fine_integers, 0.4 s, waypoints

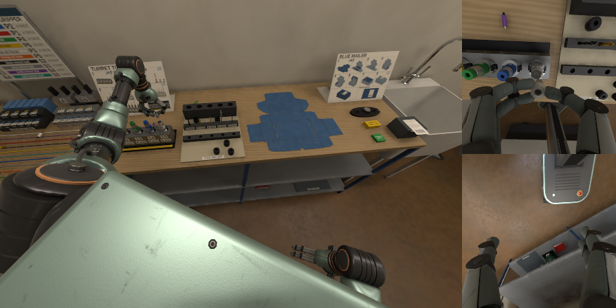R 227 -257 47, 1 0 -100, 1 100 0, 126, tips 0 -75 146, 12 74 147, -12 74 147. L 498 611 202, 0 0 -100, 49 -87 0, 13, tips 0 16 129, 12 -14 131, -12 -14 131. Base. Head 24 57. Camera 117 30 737, 50 23 -84, 41 -91 0
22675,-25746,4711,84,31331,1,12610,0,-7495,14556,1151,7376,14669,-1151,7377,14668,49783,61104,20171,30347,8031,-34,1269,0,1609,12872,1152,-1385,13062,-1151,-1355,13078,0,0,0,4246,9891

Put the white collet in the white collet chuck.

22628,-25768,4718,43,31419,-60,12610,0,-7487,14559,1152,7360,14675,-1152,7361,14675,49693,61426,18952,30393,7958,-36,0,0,1409,12766,1152,-1133,12954,-1152,-1169,12949,75,26,-3,4231,9891
